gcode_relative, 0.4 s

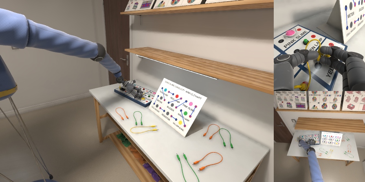R 1013 -349 60, 30 -78 -55, -94 -35 -1, 2, tips 0 -14 158, 15 10 160, -15 11 160. Base. Camera -34 -1015 691, 74 52 -42, 58 -82 1

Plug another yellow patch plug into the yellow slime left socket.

G91 G1 X-2.0 Y7.0 Z-6.3 A0.0 B0.0 C0.0 S0.0
M100 (base) 0.0 -0.1 0.0
